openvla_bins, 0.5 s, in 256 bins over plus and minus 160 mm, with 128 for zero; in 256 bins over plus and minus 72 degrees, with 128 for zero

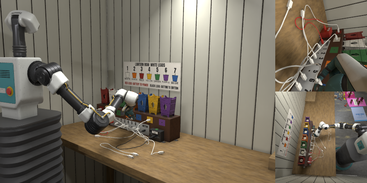R -35 177 1619, 43 70 57, -73 -9 67, 0, tips 15 36 124, 16 56 125, 7 45 63, -10 43 56, -22 42 51. Base. Camera 530, 0 -99 -14

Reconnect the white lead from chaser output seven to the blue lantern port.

136 127 137 128 127 128 1 128 128 128 128 128 128 128 128 128 128 128 128 128 128 128 128 128 128
